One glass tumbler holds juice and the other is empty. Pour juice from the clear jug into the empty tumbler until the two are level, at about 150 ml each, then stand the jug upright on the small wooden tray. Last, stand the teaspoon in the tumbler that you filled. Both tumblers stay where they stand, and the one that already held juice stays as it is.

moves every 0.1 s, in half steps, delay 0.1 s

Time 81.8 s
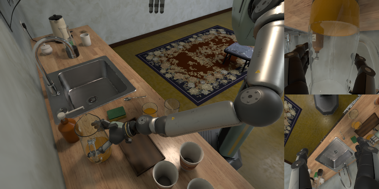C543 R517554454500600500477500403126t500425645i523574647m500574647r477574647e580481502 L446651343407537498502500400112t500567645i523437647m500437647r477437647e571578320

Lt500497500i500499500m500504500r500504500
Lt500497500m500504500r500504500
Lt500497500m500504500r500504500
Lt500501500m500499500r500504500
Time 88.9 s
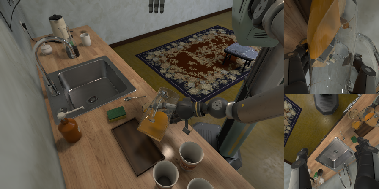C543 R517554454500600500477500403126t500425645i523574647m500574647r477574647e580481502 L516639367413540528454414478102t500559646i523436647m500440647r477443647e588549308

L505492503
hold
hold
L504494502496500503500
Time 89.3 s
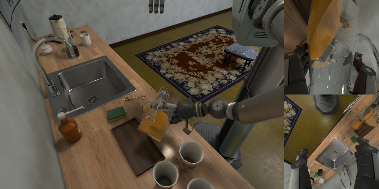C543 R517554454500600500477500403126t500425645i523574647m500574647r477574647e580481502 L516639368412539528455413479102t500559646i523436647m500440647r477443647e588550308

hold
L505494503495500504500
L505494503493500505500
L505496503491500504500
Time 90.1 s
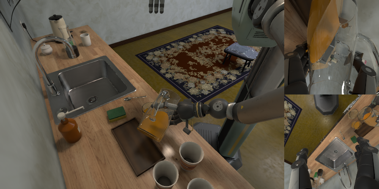C543 R517554454500600500477500403126t500425645i523574647m500574647r477574647e580481502 L516641368411537525458410485102t500559646i523436647m500440647r477443646e588554308

L507498504487500507500
L507498504487500507500
L506498505489500508500
L504496505489500508500
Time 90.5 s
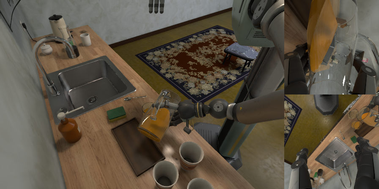C543 R517554454500600500477500403126t500425645i523574647m500574647r477574647e580481502 L516642368409535522462408492102t500559646i523436647m500440647r477443646e587559309

L504494505492500507500
L504492505493500505500
L507490504493500505500i500521502m500524501r500522501
L507488504493500505500
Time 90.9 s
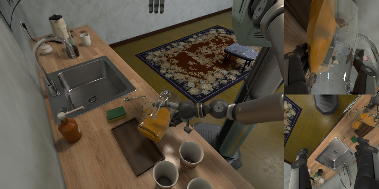C543 R517554454500600500477500403126t500425645i523574647m500574647r477574647e580481502 L516642369408533521466406497102t500559646i523436647m500440647r477443646e587561309

L506488505493500505500
L504488505493500505500
L504490505494500504500
L505490503494500504500
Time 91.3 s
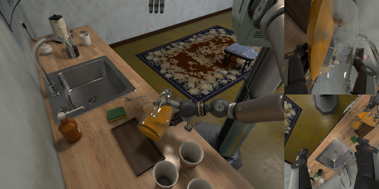C543 R517554454500600500477500403126t500425645i523574647m500574647r477574647e580481502 L517641369407531520468405500102t500559646i523436647m500440647r477443647e587562309

L505488503493500505500
L505488503493500505500
L504488505494500504500
L506490505494500504500
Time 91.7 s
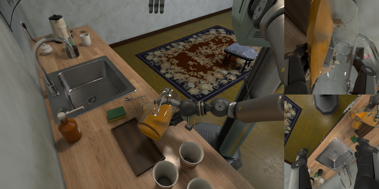C543 R517554454500600500477500403126t500425645i523574647m500574647r477574647e580481502 L517640369407530519470405503102t500559646i523436647m500440647r477443647e587563310

L504490505494500504500t500465498m500522501r500521501
L505490503494500504500
L505488503495500504500
L505490503495500504500
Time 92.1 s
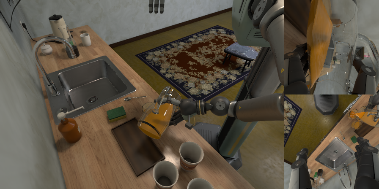C543 R517554454500600500477500403126t500425645i523574647m500574647r477574647e580481502 L517639370406529518471404506102t500558646i523436647m500439647r477442647e587564310

hold
hold
hold
L504492505
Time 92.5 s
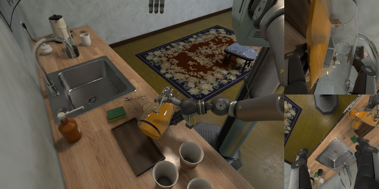C543 R517554454500600500477500403126t500425645i523574647m500574647r477574647e580481502 L517639370406529517472404507102t500558646i523436647m500439646r477442647e587564310

hold
hold
hold
hold
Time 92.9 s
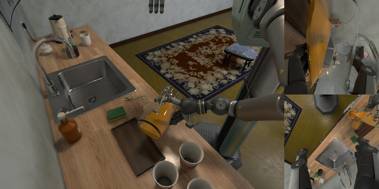C543 R517554454500600500477500403126t500425645i523574647m500574647r477574647e580481502 L517639370406529517472404507102t500558646i523436647m500439646r477442647e587564310

L504494500
L504496500
hold
hold
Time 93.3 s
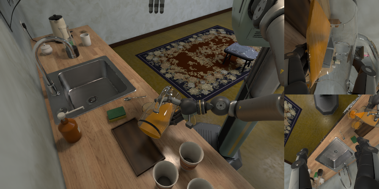C543 R517554454500600500477500403126t500425645i523574647m500574647r477574647e580481502 L517639370406529517472404507102t500558646i523436647m500439646r477442647e587564310

hold
hold
hold
hold
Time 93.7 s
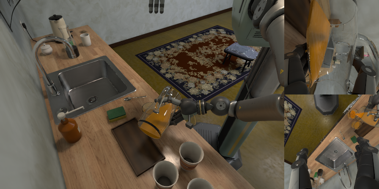C543 R517554454500600500477500403126t500425645i523574647m500574647r477574647e580481502 L517639370406529518472404507102t500558646i523436647m500439646r477442647e587564310

hold
hold
hold
hold
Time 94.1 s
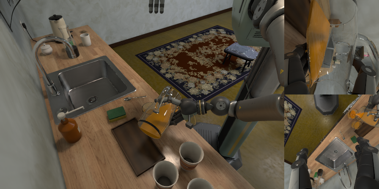C543 R517554454500600500477500403126t500425645i523574647m500574647r477574647e580481502 L517639370406529518472404507102t500558646i523436647m500439646r477442647e587564310

hold
hold
L504496502
L504498502501500498500
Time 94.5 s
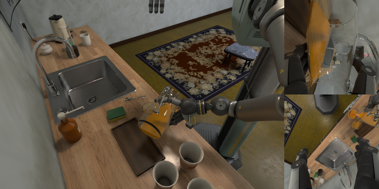C543 R517554454500600500477500403126t500425645i523574647m500574647r477574647e580481502 L517639370406529518472404507102t500558646i523436647m500439646r477442647e587564310

L503500499507500495500
L501502498510500494500
L502504496513500493500
L502502496516500490500
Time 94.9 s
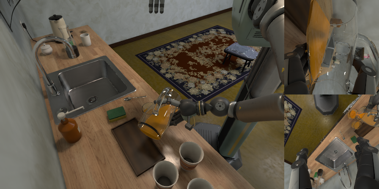C543 R517554454500600500477500403126t500425645i523574647m500574647r477574647e580481502 L517641370407532520468405500102t500558646i523436647m500439646r477442647e587562309

L502496496517500488500
L503492499516500490500
L503486499516500490500
L501482498516498490500
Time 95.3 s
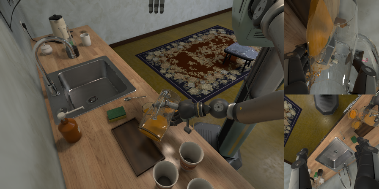C543 R517554454500600500477500403126t500425645i523574647m500574647r477574647e580481502 L517641369410536524460409487102t500558646i523436647m500439646r477442647e588555308

L496480495519496489500
L492482494520494488500
L489482490522490487500
L485484490524488488500
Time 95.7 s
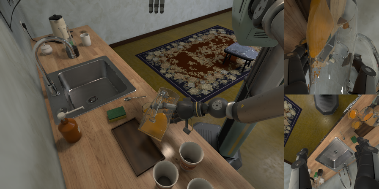C543 R517554454500600500477500403126t500425645i523574647m500574647r477574647e580481502 L515639368412540527453416474102t500558646i523436647m500439646r477442647e588549308

L483484489524486488500
L485486490524486488500
L484486492526484489500
L482488491525484490500
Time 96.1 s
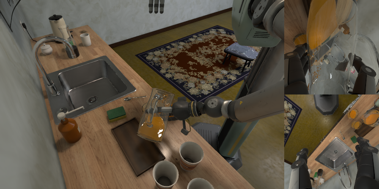C543 R517554454500600500477500403126t500425645i523574647m500574647r477574647e580481502 L511637365414544527449428453102t500558646i523436647m500439646r477442647e589544308

L482486491526484493500
L483488489527484491500
L481490488527484491500
L479490489526484493500
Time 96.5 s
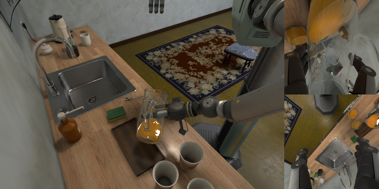C543 R517554454500600500477500403126t500425645i523574647m500574647r477574647e580481502 L506636363415545526451445433102t500558646i523436647m500439646r477442647e590542308

L480492490525484495500
L479494489527482496500
L477496488527482496500
L475496487526480498500
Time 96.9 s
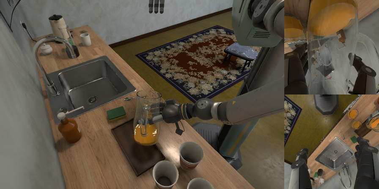C543 R517554454500600500477500403126t500425645i523574647m500574647r477574647e580481502 L500636360413544524459466415101t500558646i523436647m500439646r477442647e589543308

L475498487525480499500
L475500487525480499500
L475502487524478501500
L473504486521476502500
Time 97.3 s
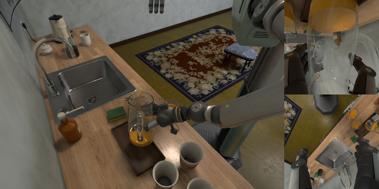C543 R517554454500600500477500403126t500425645i523574647m500574647r477574647e580481503 L493638356411540519472485405101t500559646i523436647m500439646r477443647e587549308

L477506488518478500500
L480504490514480503500
L486500493510484503500
L492498498504490500500
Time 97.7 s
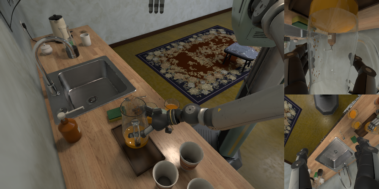C543 R517554454500600500477500403126t500425645i523574647m500574647r477574647e580481503 L488640353408538511487497401101t500559646i523436647m500440647r477443647e585554309

L498494499500496500500
hold
L506492501500500500500
hold
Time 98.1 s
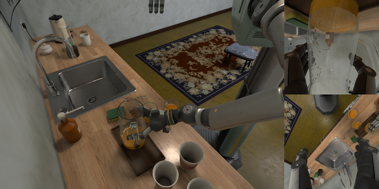C543 R517554454500600500477500403126t500425645i523574647m500574647r477574647e580481503 L486641353408537508491499400101t500559646i523436647m500440646r477443647e585556309

hold
hold
hold
hold
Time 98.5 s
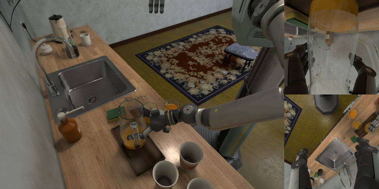C543 R517554454500600500477500403126t500425645i523574647m500574647r477574647e580481503 L486641353408537508491500400101t500559646i523436647m500440646r477443647e585556309

hold
hold
hold
hold
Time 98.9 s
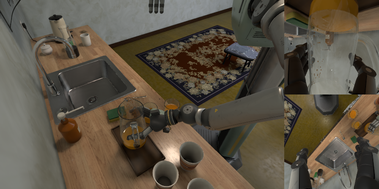C543 R517554454500600500477500403126t500425645i523574647m500574647r477574647e580481503 L486641353408537508491500400101t500559646i523436647m500440646r477443647e585556309

L504498502
L505504503
L505510503
L506516501
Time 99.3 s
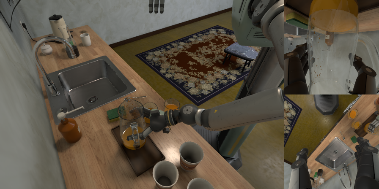C543 R517554454500600500477500403126t500425645i523574647m500574647r477574647e580481503 L486642353408537508491500400101t500559646i523436647m500440646r477443647e584557309

L506520501
L506520501
L505514503
L505510503
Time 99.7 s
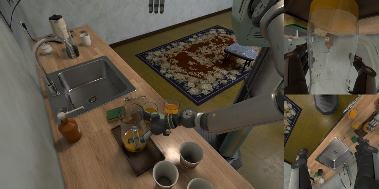C543 R517554454500600500477500403126t500425645i523574647m500574647r477574647e580481503 L487647352408537508491500400101t500559646i523437647m500440646r477443647e583561310

L505504503
L504502502500500500500t500473500i500515502m500516502r500515501
L504502502t500491501i500505501m500505501r500505501
Lt500501500i500499500m500499500r500499500
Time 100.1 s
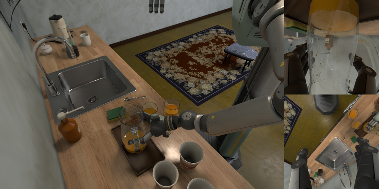C543 R517554454500600500477500403126t500425645i523574647m500574647r477574647e580481503 L486649352407537508491500400102t500559646i523436647m500440647r477443647e583563311

hold
Li500499500m500499500r500499500
Lt500500501i500499500m500499500r500499500
Lt500502500i500497500m500497500r500497500
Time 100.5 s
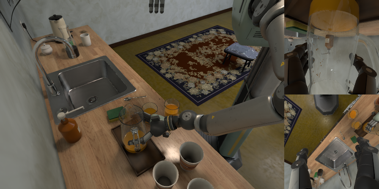C543 R517554454500600500477500403126t500425645i523574647m500574647r477574647e580481502 L486649352407537508491500400106t500562645i523435646m500438646r477441647e583563311

Lt500508500i500494500m500493500r500492500
Lt500512499i500493500m500491500r500490500
L504498502m500491500r500492500
Lt500507500r500492500
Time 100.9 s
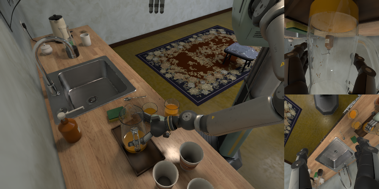C543 R517554454500600500477500403126t500425645i523574647m500574647r477574647e580481502 L487650352408537508491500400119t500568645i523428646m500431646r477434647e583563311

Lt500504500
hold
hold
hold
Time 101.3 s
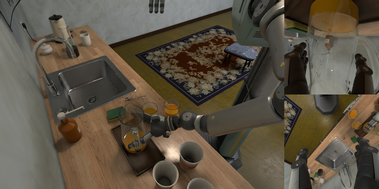C543 R517554454500600500477500403126t500425645i523574647m500574647r477574647e580481502 L487650352408537508491500400126t500576645i523426646m500425646r477426647e583563311

hold
L508494502
L513492500
L524490501
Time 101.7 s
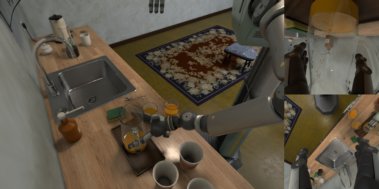C543 R517554454500600500477500403126t500425645i523574647m500574647r477574647e580481502 L488649352408537508491500400126t500576645i523426646m500425646r477426647e583562310

L534486499
L546480499
L553476498
L559472499
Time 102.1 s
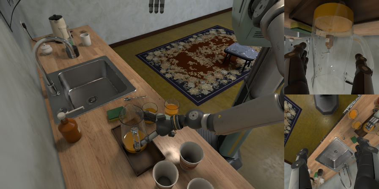C543 R517554454500600500477500403126t500425645i523574647m500574647r477574647e580481502 L495646352408538508491500400126t500576645i523426646m500425646r477426647e586557309

L564470497
L567460496
L570450495
L563444496
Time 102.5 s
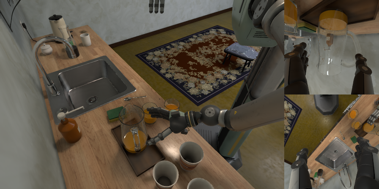C543 R517554454500600500477500403126t500425645i523574647m500574647r477574647e580481502 L509639351408538508491500400126t500576645i523426646m500425646r477426647e588548308

L554444496e519446498
L539456498
L523470498
L513486502
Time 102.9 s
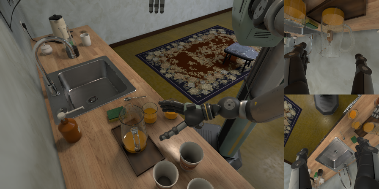C543 R517554454500600500477500403126t500425645i523574647m500574647r477574647e580481502 L519629350408538508491500400126t500576645i523426646m500425646r477426647e591538308

L504494502
hold
hold
L504498502i500499500
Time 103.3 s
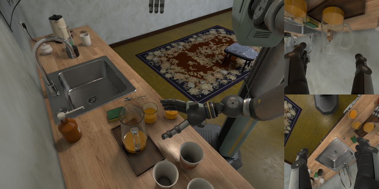C543 R517554454500600500477500403126t500425645i523574647m500574647r477574647e580481502 L519628350408537508491500400126t500576645i523426646m500425646r477426647e591538308

Li500495498r500496498
Li500486493r500486493
Li500482490r500482491
Li500479487r500481489
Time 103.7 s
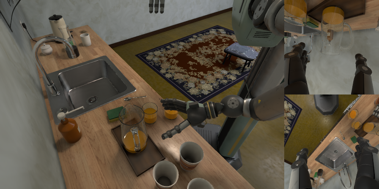C543 R517554454500600500477500403126t500425645i523574647m500574647r477574647e580481502 L519628350408537508491500400126t500576645i523421644m500425646r477422645e591538308

Lr500487491
Lr500493494
Li500494495r500496496
Lr500496496
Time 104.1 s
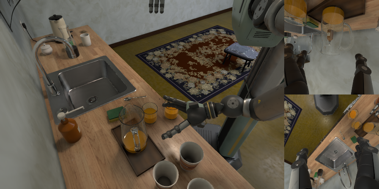C543 R517554454500600500477500403126t500425645i523574647m500574647r477574647e580481502 L519628350408537508491500400126t500576645i523401632m500425646r477404635e591538308

L503498504t500498500m500502500r500493494
L498498513499500497500t500494500m500506500
L493498528501498494500t500491500m500509500
L484498550502496487500t500490500m500510500
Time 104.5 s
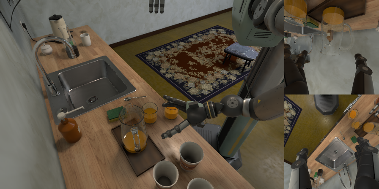C543 R517554454500600500477500403126t500425645i523574647m500574647r477574647e580481502 L519628350408538508491500400126t500574645i523398629m500428647r477402633e591538308

L475502570504496479500t500490500m500510500
L468504589505494473500t500492499m500511500
L466506597504494471500t500493499m500511500
L473504580503496477500t500494499m500511500
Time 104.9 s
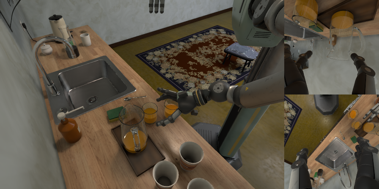C543 R517554454500600500477500403126t500425645i523574647m500574647r477574647e580481502 L512630367415553506496504400100t500561645i523398629m500443647r477399631e589542308

L480504557502496483500t500494500m500511500
L487506547502498483500t500493500m500512495
L488506546502498483500t500492500m500512491
L489508544501498485500t500491500m500511487
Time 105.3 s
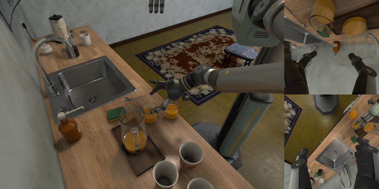C543 R517554454500600500477500403126t500425645i523574647m500574647r477574647e580481502 L508631379422562504499506400083t500556645i523398629m500455646r477399631e587546308

L487512543503498486500t500491498m500510488
L488512541502498483500t500491495m500510492
L489512539502496483500t500491492m500510497
L488512537501496485500t500491489m500510499
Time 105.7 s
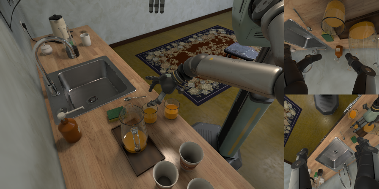C543 R517554454500600500477500403126t500425645i523574647m500574647r477574647e580481502 L504633389430571504501508400056t500544643i523398629m500471631r477399631e575562313

L484518548501496480500t500490488m500505500e414566559
L477526567503494472500t500490491m500505500e388562587
L470532581502492465500t500491495e376542603
L469542583502492461500t500493499e387512602
